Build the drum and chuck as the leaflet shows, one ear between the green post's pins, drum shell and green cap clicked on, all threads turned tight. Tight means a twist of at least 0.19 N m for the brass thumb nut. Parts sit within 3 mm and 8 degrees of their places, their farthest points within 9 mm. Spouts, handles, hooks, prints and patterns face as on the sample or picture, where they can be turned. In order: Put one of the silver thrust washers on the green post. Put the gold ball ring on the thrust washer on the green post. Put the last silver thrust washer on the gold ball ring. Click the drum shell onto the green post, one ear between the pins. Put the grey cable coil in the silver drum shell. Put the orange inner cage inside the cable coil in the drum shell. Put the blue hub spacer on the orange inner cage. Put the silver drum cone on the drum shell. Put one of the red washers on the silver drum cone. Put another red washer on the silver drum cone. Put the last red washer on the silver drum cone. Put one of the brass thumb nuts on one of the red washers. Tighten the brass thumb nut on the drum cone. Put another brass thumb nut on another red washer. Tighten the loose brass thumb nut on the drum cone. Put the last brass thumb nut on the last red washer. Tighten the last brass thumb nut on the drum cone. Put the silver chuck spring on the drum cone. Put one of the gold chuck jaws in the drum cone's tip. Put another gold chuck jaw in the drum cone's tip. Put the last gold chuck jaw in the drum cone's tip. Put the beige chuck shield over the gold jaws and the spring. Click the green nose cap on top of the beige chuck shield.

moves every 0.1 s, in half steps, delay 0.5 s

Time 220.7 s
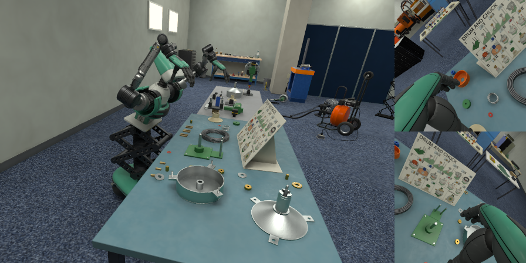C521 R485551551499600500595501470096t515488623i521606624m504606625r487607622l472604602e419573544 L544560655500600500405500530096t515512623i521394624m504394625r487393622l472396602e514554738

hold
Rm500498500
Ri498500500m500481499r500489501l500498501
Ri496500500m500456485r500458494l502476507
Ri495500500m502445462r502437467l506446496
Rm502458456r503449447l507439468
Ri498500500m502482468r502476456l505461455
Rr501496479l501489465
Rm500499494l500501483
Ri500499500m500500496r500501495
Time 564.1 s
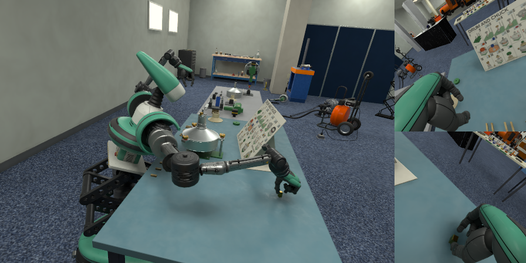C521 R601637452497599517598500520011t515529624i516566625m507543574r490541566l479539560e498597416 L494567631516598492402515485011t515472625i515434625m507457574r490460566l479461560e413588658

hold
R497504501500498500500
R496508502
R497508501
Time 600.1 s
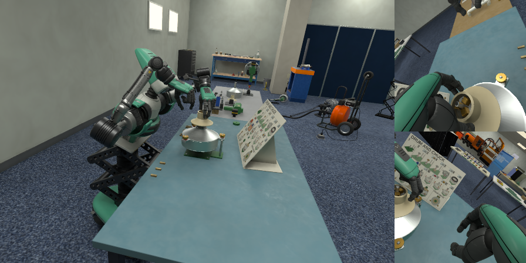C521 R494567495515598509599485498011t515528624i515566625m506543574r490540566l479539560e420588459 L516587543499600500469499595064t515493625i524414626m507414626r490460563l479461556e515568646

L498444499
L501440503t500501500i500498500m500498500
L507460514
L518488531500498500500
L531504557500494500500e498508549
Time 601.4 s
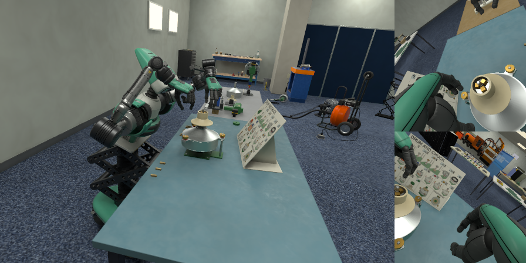C521 R494567495515598509599485498011t515528624i515566625m506543574r490540566l479539560e419588459 L524576557499600500464500593066t515494625i524412626m507412626r490460566l479461559e513567657

L552506595501474498500
L553506593501474498500
L553506593500476500500e473516540
L552506595502476501500e474514535
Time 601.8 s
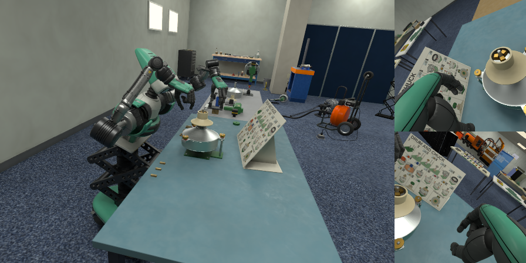C521 R494567495515598509599485498011t515528624i515566625m506543574r490540566l479539560e419588459 L537577580499600500446500584066t515494625i524412626m507412626r490460566l479461559e508572673

L552506595503474499500e474510531
L553506593501474498500
L553506593501476498500
L552508595501476498500
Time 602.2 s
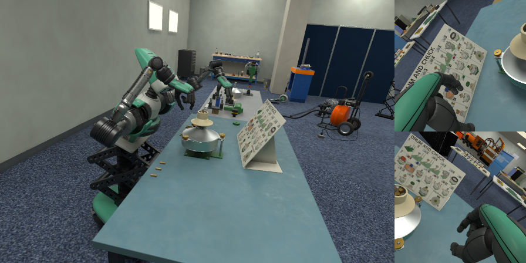C521 R494567495515598509599485498011t515528624i515566625m506543574r490540566l479539560e419588459 L549579600499600499431500573066t515494625i524412626m507412626r490460566l479461559e503577684

L552508595501476498500
L553506593500476500500
L553506593500476500500e494500506
L553508593501474498500e491498506
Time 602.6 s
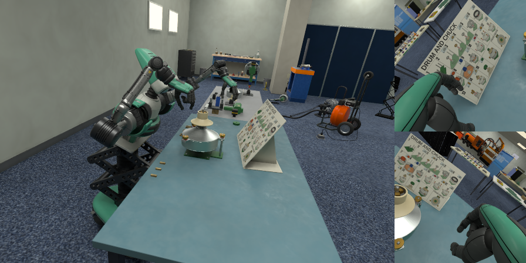C521 R494567495515598509599485498011t515528624i515566625m506543574r490540566l479539560e420588459 L561580621499600500419500559066t515494625i524412626m507412626r490460566l479461559e497579691

L552510595501474498500
L550524591501474498500
L550540584503476499500
L541562571503476499500
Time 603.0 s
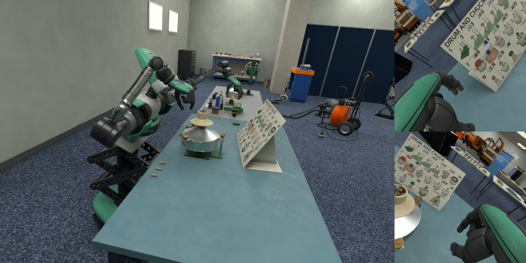C521 R494567495515598509599485498011t515528624i515566625m506543574r490540566l479539560e419588459 L571582639500600499411500545066t515494625i524412626m507412626r490460566l479461559e495582694

L533580556501476498500
L519596537501474498500
L508604520501476498500
L503606507501480498500e473526523
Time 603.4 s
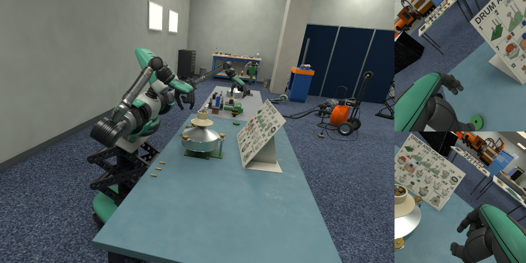C521 R494567495515598509599485498011t515528624i515566625m506543574r490540566l479539560e420588459 L584585661500600499403500525066t515494625i524412626m507412626r490460566l479461559e494583694

L500604500500484500500e476520518
L498592499498490499500
L498578499500494500500
L498554499500498500500
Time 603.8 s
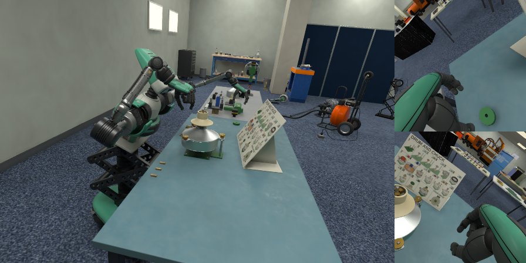C521 R494567495515598509599485498011t515528624i515566625m506543574r490540566l479539560e420588459 L591602674500600500400500507066t515494625i524412626m507412626r490460566l479461559e492588697

L498534499
L498516499
hold
L500500500
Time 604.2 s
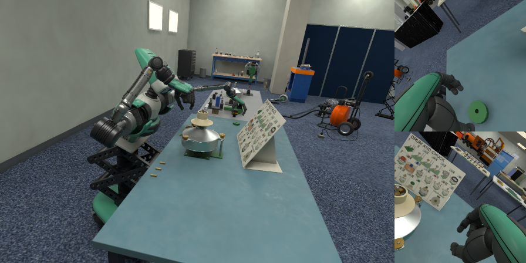C521 R494567495515598509599485498011t515528624i515566625m506543574r490540566l479539560e420588459 L591622675500600500400500496066t515494625i524412626m507412626r490460566l479461559e488593701

hold
hold
L502506501
L502516504
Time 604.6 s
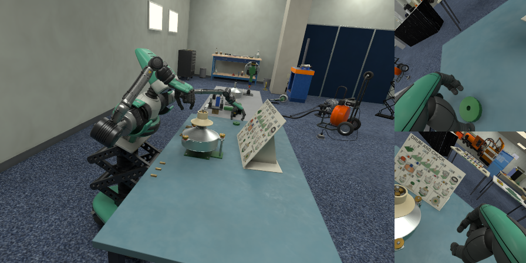C521 R494567495515598509599485498011t515528624i515566625m506543574r490540566l479539560e420588459 L591633675500600500400500494066t515494625i524412626m507412626r490460566l479461559e486595702

L502528504
L502532504
L502526501
L500516500t500499500i500502500m500503500
L500508500t500497500i500504500m500505500
Li500504500
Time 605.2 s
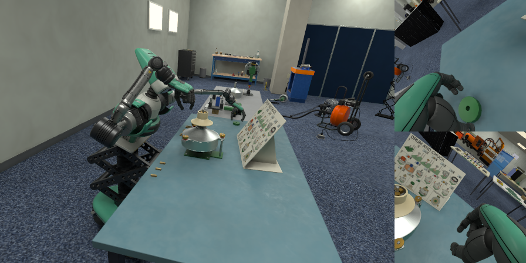C521 R494567495515598509599485498011t515528624i515566625m506543574r490540566l479539560e420588459 L592635675500600500400500494066t515494625i524412626m507412626r490460566l479461559e487596702

Lt500497500i500504500m500505500
Lt500497500i500504500m500506500
L498500499t500497500i500505500m500506500
Lt500497500i500505500m500506500
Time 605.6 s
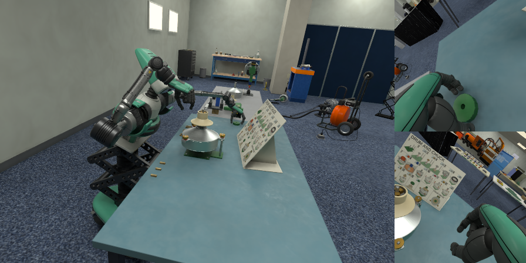C521 R494567495515598509599485498011t515528624i515566625m506543574r490540566l479539560e420588459 L592640675500600500400500494066t515494625i524413626m507413626r490460566l479461559e486597702

Lt500497500i500505500m500506500
Lt500496500i500505500m500506500
Lt500501500i500505500m500501499
Li500506500
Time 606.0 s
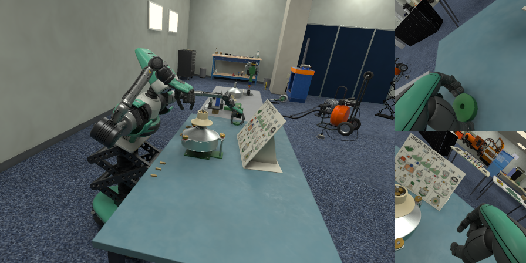C521 R494567495515598509599485498011t515528624i515566625m506543574r490540566l479539560e420588459 L592641675500600500400500494057t515490625i524418626m507419626r490460566l479461559e486597702

Lt500495499i500502499m500505498
Lt501482498i499506499m500510498r500500498l500500498
Lt502471495i499510497m499514496r500500497l501500497
Lt502469494i498513497m499515495
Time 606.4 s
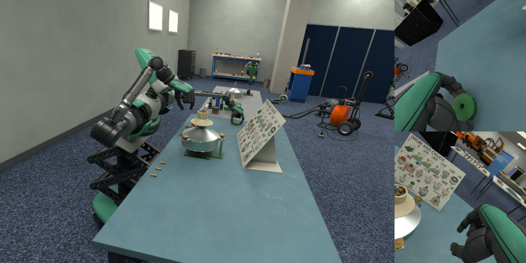C521 R494567495515598509599485498011t515528624i515566625m506543574r490540566l479539560e420588459 L592641675500600500400500494049t515489625i524424626m507425626r490460566l479461559e486597702

L500498500t502469494i498515497m499517495r500500497l501499497
Lr500500497
Li499514497l500500498
Lt501469493r500500497l500500498
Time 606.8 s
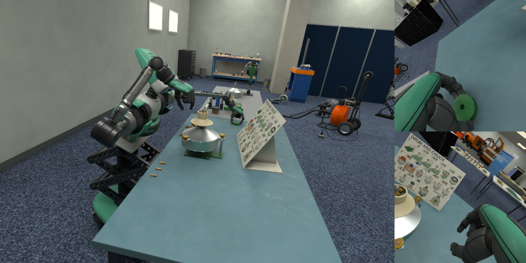C521 R494567495515598509599485498011t515528624i515566625m506543574r490540566l479539560e420588459 L592641675500600500400500494047t515488624i524426625m507427625r490460565l478461558e486597702

hold
Lr500499497l500499498
L499490497
L498476496
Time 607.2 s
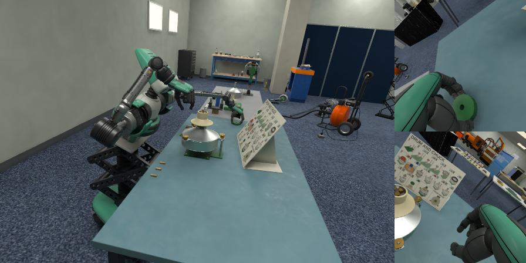C521 R494567495515598509599485498011t515528624i515566625m506543574r490540566l479539560e420588459 L592641675500600500400500494045t516488625i523428625m506428625r490460561l479460555e486597702

L491458484r500499499l500499499
L477442463500504500500
L465438441500508500500
L458440426500514500500r499499499
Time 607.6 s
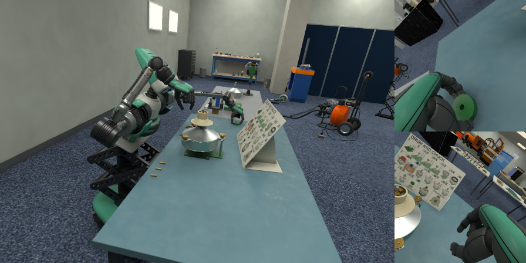C521 R494567495515598509599485498011t515528624i515566625m506543574r490540566l479539560e420588459 L592641675500600500400500494045t515488624i524428625m506427626r490460559l479460553e486597702

L455446419500522500500
L452450417500526500500e500484500
L450452416499528502500
L451452414499528502500
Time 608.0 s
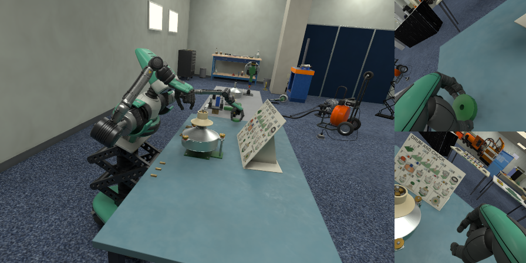C521 R494567495515598509599485498011t515528624i515566625m506543574r490540566l479539560e420588459 L589631670500600500400500496045t515488624i524428625m506427626r490458557l478459551e486596702

L451456414499528502500
L453454416499528502500
L452454417500528500500
L450452416500528500500
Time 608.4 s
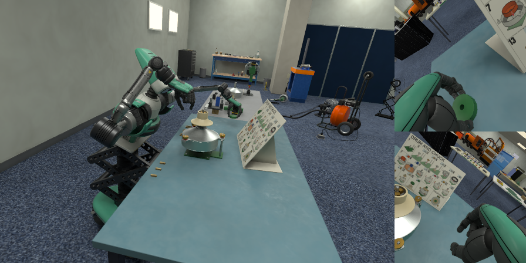C521 R494567495515598509599485498011t515528624i515566625m506543574r490540566l479539560e420588459 L579620652501600501401501512045t515488624i524428625m506427626r490458556l478458551e485594702

L451454414499528502500e525474481
L451454414499526502500
L453452416500526500500
L453454416500528500500
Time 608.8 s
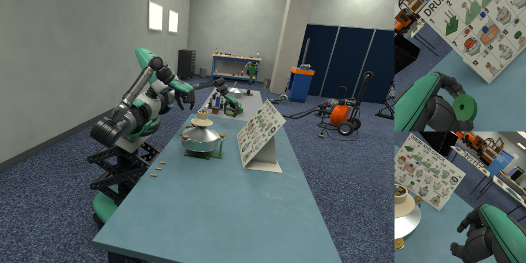C521 R494567495515598509599485498011t515528624i515566625m506543574r490540566l479539560e419588459 L570611636500600500405500530045t515488624i524428625m506427626r490458556l478458551e488591700

L453454416499528502500
L452454417499528502500e530470460
L452452417498528499500
L451454414498526499500
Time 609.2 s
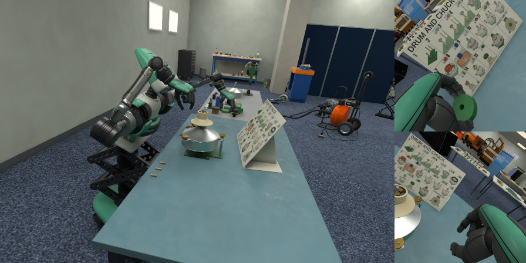C521 R494567495515598509599485498011t515528624i515566625m506543574r490540566l479539560e419588459 L558600615501600500414500551045t515488624i524428625m506427626r490458556l478458551e494586696

L451452414499526502500
L452454417499528502500
L452454417500528500500e523466436
L453454416500526500500m500517493r500499499e517462435
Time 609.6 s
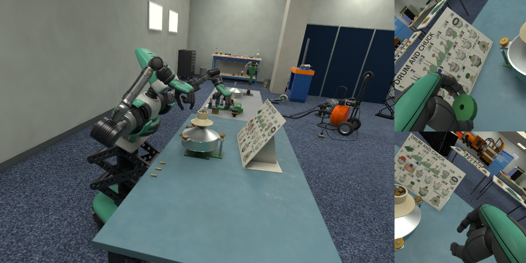C521 R494567495515598509599485498011t515528624i515566625m506543574r490540566l479539560e420588459 L548592600500600500425500566045t515488624i524428625m506427626r490458556l478458551e501580687

L451452414498526499500e514462430
L450454416498528499500t501473495i498511498m500516494e511466426
L452454417499526502500t501474495m500515495
L453456416499520502500t501471494i498512497m500517494
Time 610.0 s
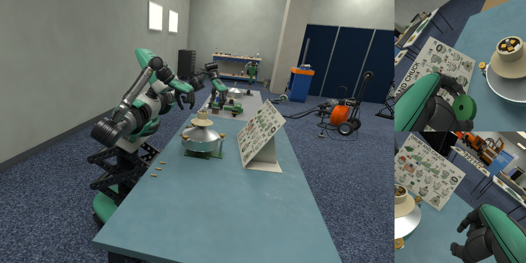C521 R494567495515598509599485498011t515528624i515566625m506543574r490540566l479539560e420588459 L538582581500600500440500580044t515487624i524428625m506427626r490458556l478458551e508574675

L456464422498514499500t502469494i498513497
L461474433498508499500
L470488451
L485506473e496492481
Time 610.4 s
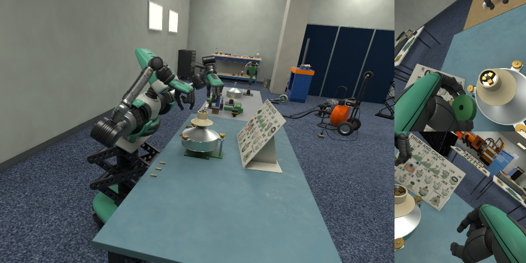C521 R494567495515598509599485498011t515528624i515566625m506543574r490540566l479539560e420588459 L526571561500600500459500591044t515487624i524428625m506427625r490457556l478458551e511565659

L494514491t501473495i499511498m500516495
L498508499t500478496i499508498m500513495
hold
hold
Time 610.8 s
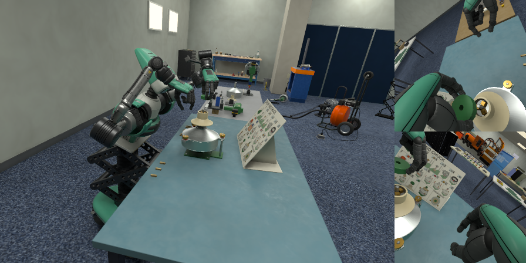C521 R494567494515598509599485498011t515528624i515566625m506543574r490540566l479539560e419588459 L517564545500600500468500595044t515487625i524428625m506427625r490457556l478458551e511559642

L500500500500502500500t501475495i498510498m500515495
Lt501472495i498511498m500516495
L499498502t502469493i498512497m500517494
hold
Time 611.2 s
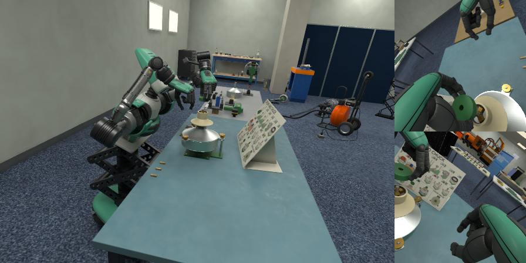C521 R494567495515598509599485498011t515528624i515566625m506543574r490540566l479539560e420588459 L515566542500600500468500595045t515488624i524428625m506427625r490457556l478458551e510559640

hold
hold
L499498502
hold
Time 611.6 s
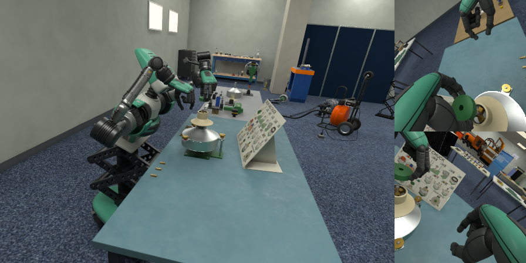C521 R494567495515598509599485498011t515528624i515566625m506543574r490540566l479539560e419588459 L515566542500600500469500595045t515487624i523428625m506427625r490457556l478458551e511559640

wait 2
L497508501
L497516501
L499522502
L499524502
L497526501501500498500
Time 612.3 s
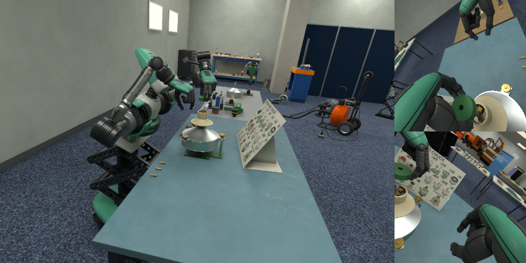C521 R494567495515598509599485498011t515528624i515566625m506543574r490540566l479539560e420588459 L515566542500600500469500595044t515487624i523428625m506427625r490457556l478458551e510559640

L497526501
L500524500t501470494
L500524500e502506511
L499522502
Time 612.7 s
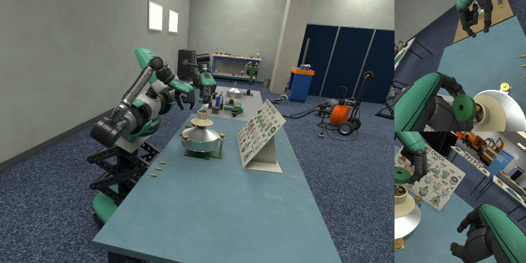C521 R494567495515598509599485498011t515528624i515566625m506543574r490540566l479539560e419588459 L515569543500600500469500595044t515487624i523428625m506427625r490457556l478458551e511560641

L499516502t501473495i499511498m500516495
Lt500478497i499508499m500514496
L500504500t500477496i499509498m500514495
Lt501474495i499510498m500516495
